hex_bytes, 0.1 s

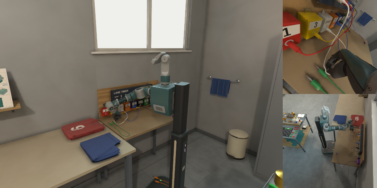R -264 718 1610, -12 99 10, 63 0 78, 0, tips 15 42 122, 23 52 124, 6 52 123, -10 40 65, -21 39 58. Base. Camera 1556, 0 26 96, 100 0 0

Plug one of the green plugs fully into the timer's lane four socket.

8127C0806800800800F8B80080080080080080080080580C800800800800800800800800800
